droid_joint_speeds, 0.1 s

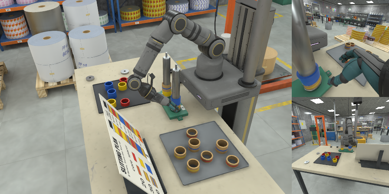R joints -4 45 4 98 26 81 -105, 327 109 883, -56 -21 -80, -35 94 0, 65, tips 13 1 105, 17 78 106, 3 78 106. Torso joints 570. Base. Camera 740 984 1646, -25 -77 -59, -93 35 -5

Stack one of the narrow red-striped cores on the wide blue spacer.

[-0.52, 0.33, 0.27, -0.51, -0.19, 0.13, 0.21, 0.20, 0.000, 0.000, 0.000, 0.000, 0.000, 0.000, 0.000, 0.000, 0.000, 0.000, 0.000, 0.000, 0.00]
